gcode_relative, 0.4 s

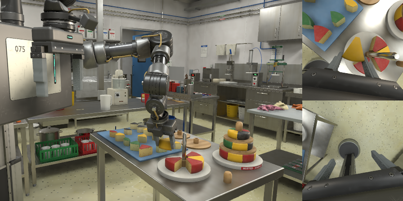R 347 -172 382, 0 0 -100, 0 -100 0, 110. L 467 324 106, 8 42 -91, 98 -21 -1, 59. Base. Camera 680 -618 439, -28 95 -15, 96 29 2

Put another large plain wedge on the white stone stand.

T2 G91 G1 X61.6 Y-73.5 Z-4.6 A-0.1 B-0.4 C13.7 S54.8
